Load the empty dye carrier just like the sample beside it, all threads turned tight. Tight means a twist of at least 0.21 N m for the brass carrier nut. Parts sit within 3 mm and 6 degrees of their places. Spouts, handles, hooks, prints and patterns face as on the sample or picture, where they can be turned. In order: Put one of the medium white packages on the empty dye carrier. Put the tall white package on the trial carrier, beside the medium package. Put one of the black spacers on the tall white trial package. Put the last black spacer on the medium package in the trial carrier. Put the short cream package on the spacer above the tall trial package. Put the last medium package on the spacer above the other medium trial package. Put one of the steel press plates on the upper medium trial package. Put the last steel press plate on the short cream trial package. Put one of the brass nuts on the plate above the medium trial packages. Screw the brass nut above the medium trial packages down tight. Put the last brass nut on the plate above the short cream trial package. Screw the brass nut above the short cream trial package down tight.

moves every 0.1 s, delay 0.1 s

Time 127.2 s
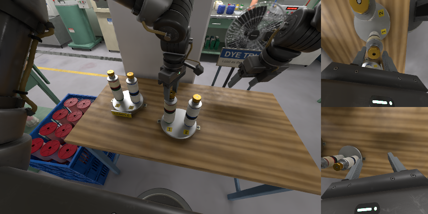C549 R573571344497594534600500507074e615490276 L507585344499600500456499410047e452491321 E511549

L499500500500444500500e496508507
L500500500500444500500
L500500500501444500500
L500500500501444501500
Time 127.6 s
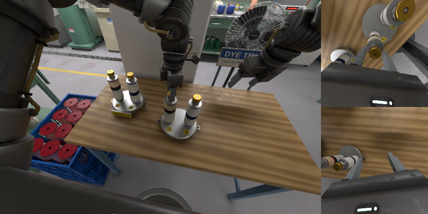C549 R573571344497594534600500507074e615490276 L507585344500600500523500403047e451494323 E511549

L500500500500444500500
L500500500500444500500
L500500500500444500500e498508506
L500501499500445500500
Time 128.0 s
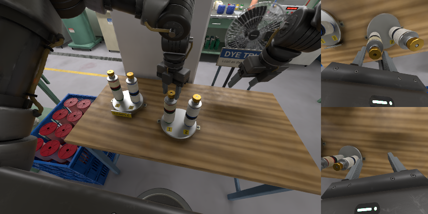C549 R573571344497594534600500507074e614489276 L507585344500600500585500448047e449498327 E511549

L500500499500444500500e500501501
L500500499500444500500
L500500500500444500500e501497498
L500501500500444500500
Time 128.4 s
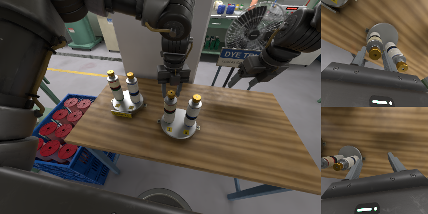C549 R573572344497594534600500507074e615490276 L507585344500600500597500522047e449500328 E511549

L500500500500444501500e501498498
L500500500500444500500e501498498
L500499500501444500500
L500499499500444500500e500499500
